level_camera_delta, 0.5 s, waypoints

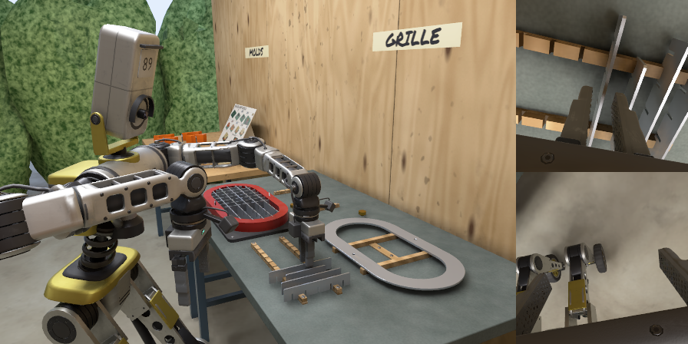R -139 413 703, 0 100 0, -18 0 -98, 110. L 111 520 979, 0 100 0, 38 0 -93, 21. Base. Camera 569, -1 27 96, 100 4 0

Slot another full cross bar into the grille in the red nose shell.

L501517500500500500500
